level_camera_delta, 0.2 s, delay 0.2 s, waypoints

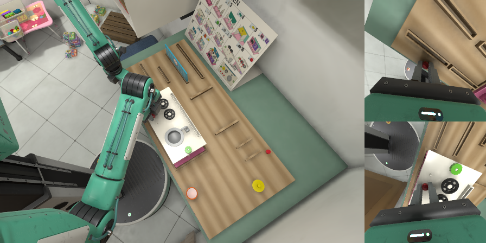R -151 673 281, 0 100 0, 46 0 89, 17. L -320 792 493, 1 100 0, 86 -1 -51, 17. Base. Camera 1620, -5 93 35, 100 6 0

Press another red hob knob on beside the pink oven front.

R500497500499501500483 L500500501500500500484 B501500501
